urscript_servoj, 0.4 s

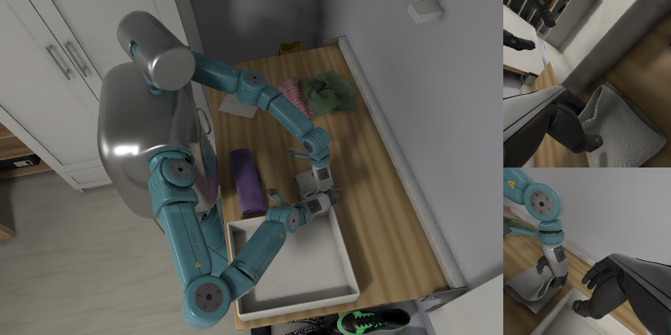R joints 57 86 -71 131 44 -32 64, 436 -273 947, 12 33 -94, 98 12 16, 34, tips 15 22 124, 21 72 125, 4 72 125. L joints 76 -18 -90 41 -107 59 152, 498 -143 830, 12 31 -94, -9 95 30, 41, tips 15 -19 124, 21 -75 125, 4 -74 125. Torso joints 309. Base. Camera 252 -715 1915, 2 55 -84, 98 -19 -11
servoj([1.0002, 1.4936, -1.2440, 2.2809, 0.7636, -0.5611, 1.1106]) # right
rq_move(163) # right
set_thumb([0.015, 0.022, 0.124]) # right
set_index([0.021, 0.072, 0.125]) # right
set_middle([0.004, 0.072, 0.125]) # right
servoj([1.3277, -0.3128, -1.5689, 0.7208, -1.8609, 1.0257, 2.6464]) # left
rq_move(147) # left
set_thumb([0.015, -0.019, 0.124]) # left
set_index([0.021, -0.075, 0.125]) # left
set_middle([0.004, -0.074, 0.125]) # left
set_torso([0.309])
set_base([0.000, 0.000, 0.0000])

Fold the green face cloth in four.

set_index([0.021, 0.071, 0.125]) # right
servoj([1.2901, -0.2118, -1.5203, 0.8633, -1.8497, 0.9083, 2.6324]) # left
rq_move(135) # left
set_thumb([0.015, -0.017, 0.124]) # left
set_index([0.021, -0.077, 0.125]) # left
set_middle([0.004, -0.077, 0.125]) # left
